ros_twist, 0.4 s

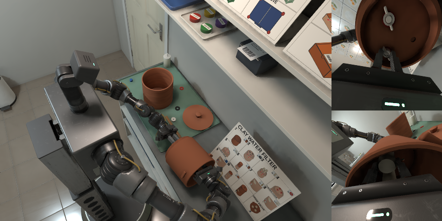R 433 -288 152, -5 100 -7, 92 2 -39, 51. L 427 -162 142, 7 -99 8, 93 4 -35, 21. Base. Camera 30 -645 1317, 32 49 -81, 85 -53 1

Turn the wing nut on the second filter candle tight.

right_twist: {linear: {x: 0.003, y: 0.001, z: 0.002}, angular: {x: -0.08, y: 1.68, z: -0.08}}
right_gripper: {position: 0.041}
left_twist: {linear: {x: 0.001, y: -0.001, z: 0.001}, angular: {x: 0.10, y: -1.73, z: 0.13}}
left_gripper: {position: 0.000}
cmd_vel: {linear: {x: 0.000, y: 0.000}, angular: {z: 0.000}}
